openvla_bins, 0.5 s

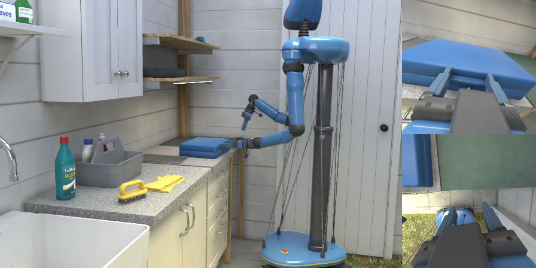R 312 -42 3203, -31 94 17, 13 -13 98, 60. L 163 69 2911, -94 4 33, 32 -13 94, 80. Base. Camera 538, 1 -99 -14

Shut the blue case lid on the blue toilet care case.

128 128 128 128 128 128 163 128 125 127 130 129 131 208 128 128 128
